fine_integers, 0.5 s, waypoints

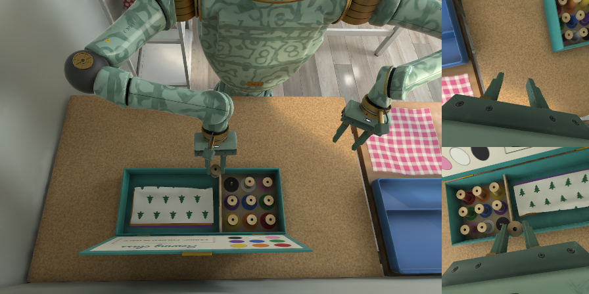R 487 -142 116, 47 1 -88, 4 -100 1, 29. L 411 243 143, 34 -17 -93, -43 -90 1, 48. Base. Camera 706 -149 842, -37 3 -93, 1 100 3
48692,-14165,11611,-30442,-633,-7537,2910,41098,24280,14317,29235,-6577,5732,4826,0,0,0

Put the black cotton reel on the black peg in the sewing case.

50222,-9691,9354,-30302,-1340,-7609,2311,41099,24256,14310,29226,-6579,5733,4826,12,6,4
